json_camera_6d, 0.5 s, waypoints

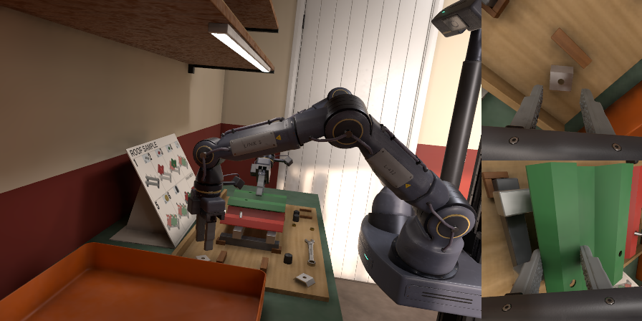R 64 121 1208, -17 87 -47, -7 -48 -87, 42. L -91 200 868, -9 98 19, 47 21 -85, 44. Base. Camera 439, 9 -98 -19
{"right": {"position": [0.064, 0.121, 1.208], "rotation": [0.983, 0.118, -0.143, -0.070, -0.483, -0.873], "gripper": 0.042}, "left": {"position": [-0.091, 0.200, 0.868], "rotation": [0.876, -0.015, 0.483, 0.475, 0.210, -0.855], "gripper": 0.044}, "base": [0.000, 0.000, 0.000]}

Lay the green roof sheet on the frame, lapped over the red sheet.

{"right": {"position": [0.064, 0.132, 1.210], "rotation": [0.983, 0.117, -0.144, -0.070, -0.484, -0.872], "gripper": 0.032}, "left": {"position": [-0.091, 0.200, 0.868], "rotation": [0.876, -0.016, 0.483, 0.475, 0.210, -0.855], "gripper": 0.044}, "base": [0.000, 0.000, 0.000]}
